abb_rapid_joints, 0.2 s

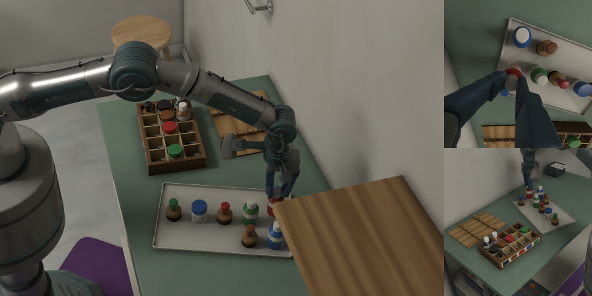R joints 35 64 55 -1 60 -88, 627 -427 127, 0 -1 -100, -80 60 0, 23. Torso joints 277. Base. Camera -156 -1238 1432, 42 56 -72, 82 -57 4
MoveAbsJ [35.4,63.7,55.5,-0.7,60.3,-88.4], vmax, fine, tool0;
g_MoveTo 23.4;
Set_torso [277.0];
Set_base [0.0,0.0,0.0];

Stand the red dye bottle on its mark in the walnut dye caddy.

MoveAbsJ [32.7,58.1,64.6,-0.8,57.0,-85.6], vmax, fine, tool0;
g_MoveTo 18.6;
Set_base [0.0,-0.1,0.0];
